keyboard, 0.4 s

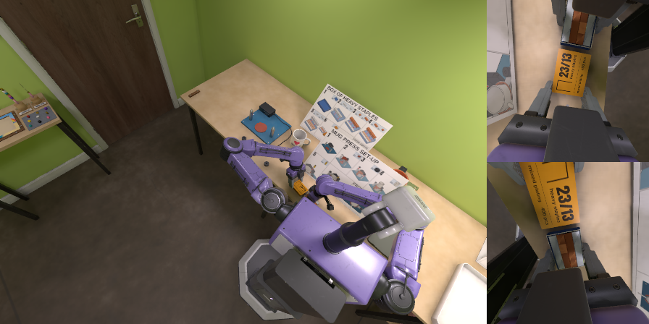R 419 1130 428, 0 100 0, 82 0 57, 55. L 344 1126 535, 20 94 -28, -82 0 -57, 57. Base. Camera 1145, 4 86 50, 100 -5 0

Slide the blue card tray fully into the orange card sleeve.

R> a7 r1 w10 x4 L> x4
